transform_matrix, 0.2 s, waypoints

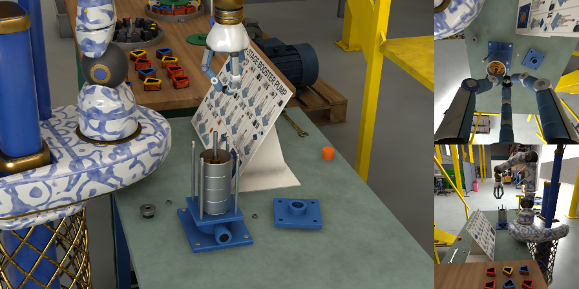R 240 -253 338, 0 1 -100, 76 -64 0, 15, tips 0 -15 146, 14 8 146, -14 8 146. Base. Camera -505 -1480 958, 45 76 -47, 87 -50 2
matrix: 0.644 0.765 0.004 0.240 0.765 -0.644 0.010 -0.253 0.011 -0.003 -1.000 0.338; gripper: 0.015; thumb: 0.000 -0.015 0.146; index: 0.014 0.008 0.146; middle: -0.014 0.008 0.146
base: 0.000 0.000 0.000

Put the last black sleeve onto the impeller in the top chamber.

matrix: 0.683 0.730 -0.005 0.208 0.730 -0.683 0.003 -0.278 -0.001 -0.006 -1.000 0.322; gripper: 0.001; thumb: 0.000 -0.007 0.142; index: 0.004 0.003 0.141; middle: -0.004 0.002 0.140
